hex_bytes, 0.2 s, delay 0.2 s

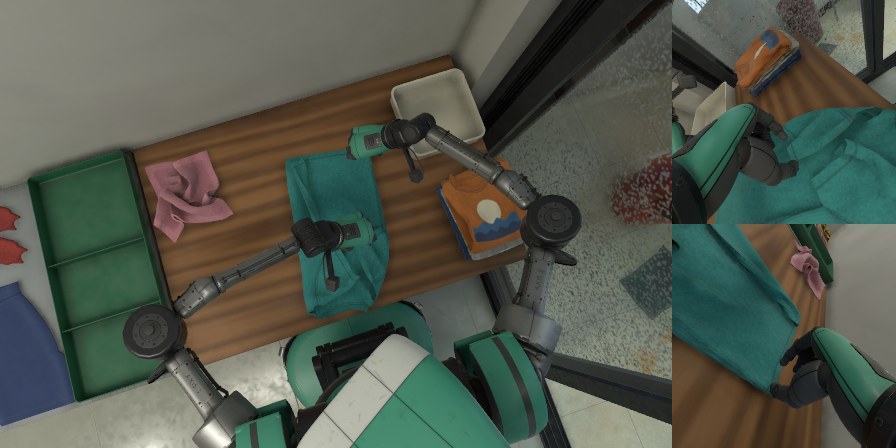R 67 1120 374, -7 97 24, -98 -2 -22, 16, tips 15 25 125, 15 68 125, 6 43 74, -10 40 66, -22 39 60. L 54 1093 138, 1 100 -1, -96 1 -29, 20, tips 15 -22 125, 15 -71 125, 6 -44 74, -10 -40 66, -22 -39 59. Base. Camera 1164, 0 99 17, 100 0 0

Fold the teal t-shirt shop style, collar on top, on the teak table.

7E981A853800800800D638008008008008008008008008008008008008008008007E87DB8747FD808854CA9800800800800800800800800800800800800800800800800800800
